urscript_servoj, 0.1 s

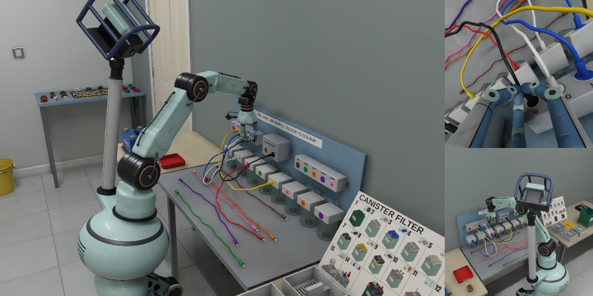R joints -18 28 69 -4 71 -5, 550 175 237, 4 1 -100, 92 40 4, 0, tips 0 -4 146, 10 7 145, -6 2 145. Torso joints 215. Base. Camera -397 -1257 871, 46 81 -37, 87 -49 0
servoj([-0.3141, 0.4967, 1.1975, -0.0627, 1.2375, -0.0841])
rq_move(255)
set_thumb([0.000, -0.004, 0.146])
set_index([0.010, 0.007, 0.145])
set_middle([-0.006, 0.002, 0.145])
set_torso([0.215])
set_base([0.000, 0.000, 0.0000])

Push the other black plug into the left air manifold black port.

servoj([-0.3168, 0.4862, 1.2165, -0.0652, 1.2225, -0.0799])
rq_move(151)
set_thumb([0.000, 0.035, 0.109])
set_index([-0.031, -0.018, 0.095])
set_middle([0.035, -0.020, 0.093])
set_base([0.000, 0.000, -0.0004])
